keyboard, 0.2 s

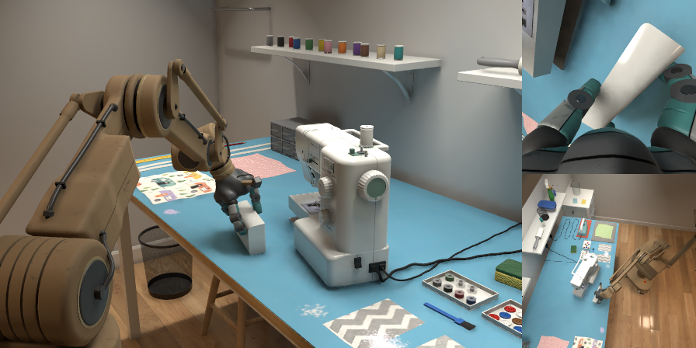R -45 519 1294, 43 89 14, -85 45 -27, 95, tips 0 -23 125, 65 38 117, -65 38 117. Camera 600, -1 31 95, 100 2 0

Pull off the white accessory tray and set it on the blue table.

> f7 x15
